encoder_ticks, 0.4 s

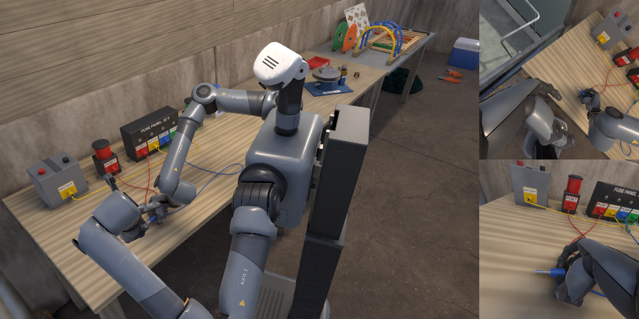R joints 94 18 -102 94 -131 75 -24, 488 100 0, 23 34 -91, 79 -62 -3, 2, tips 17 32 107, 25 57 108, 6 45 64, -13 42 58. L joints -13 60 35 123 -83 100 -99, 363 266 240, -12 -85 -52, -57 -37 73, 48, tips 17 -2 124, 28 -90 125, 6 -44 75, -13 -40 66. Torso joints 627. Base. Camera -74 740 898, 26 -74 -61, -94 -33 0
3112,2257,889,3121,563,2905,1778,2,17,32,107,25,57,108,6,45,64,-13,42,58,1898,2728,2448,3447,1104,3180,922,48,17,-2,124,28,-90,125,6,-44,75,-13,-40,66,627,0,0,2048

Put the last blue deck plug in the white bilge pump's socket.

3135,2418,877,3282,573,2918,1842,0,19,40,104,24,48,104,6,45,63,-13,43,56,1899,2728,2447,3447,1104,3180,923,49,17,-3,124,27,-91,125,6,-44,75,-13,-40,66,627,0,0,2048
